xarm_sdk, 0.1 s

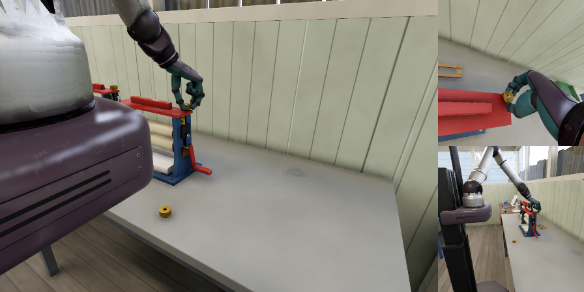R 525 171 229, 0 0 -100, 91 -42 0, 18, tips 8 31 123, 24 65 126, 6 62 124, -10 43 56, -22 42 51. Base. Camera -15 -265 397, 79 47 -40, 52 -85 2
arm.set_servo_cartesian([524.8, 170.6, 229.2, 179.9, -0.1, 65.0])
arm.set_gripper_position(158)
arm.move_thumb(8.2, 30.8, 123.4)
arm.move_index(24.4, 65.3, 125.7)
arm.move_middle(6.3, 62.1, 123.9)
arm.move_ring(-10.4, 42.8, 55.9)
arm.move_little(-21.9, 41.5, 51.1)
base.move(0.0, 0.0, 0.0)

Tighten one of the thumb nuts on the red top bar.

arm.set_servo_cartesian([526.9, 174.6, 229.4, 179.9, 0.0, 59.0])
arm.set_gripper_position(33)
arm.move_thumb(16.1, 36.0, 123.3)
arm.move_index(22.7, 59.1, 124.7)
arm.move_middle(5.8, 62.3, 123.8)
arm.move_ring(-10.4, 42.8, 56.9)
arm.move_little(-21.4, 41.5, 51.3)
